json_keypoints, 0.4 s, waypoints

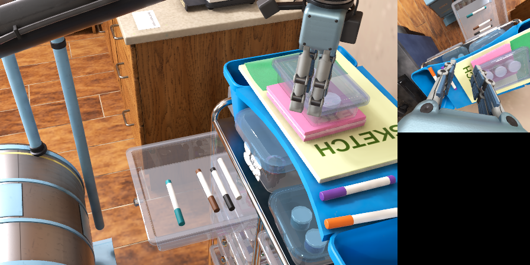R 231 620 1140, -1 0 -100, -79 61 1, 44. Camera 758 280 1592, -72 21 -67, 29 96 0
{"arm": {"points": [232.2, 620.1, 1260.2, 256.3, 600.0, 1140.1, 205.4, 639.1, 1140.4]}}

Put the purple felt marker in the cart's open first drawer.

{"arm": {"points": [307.9, 664.8, 1231.5, 339.1, 658.1, 1111.5, 276.4, 671.9, 1111.6]}}
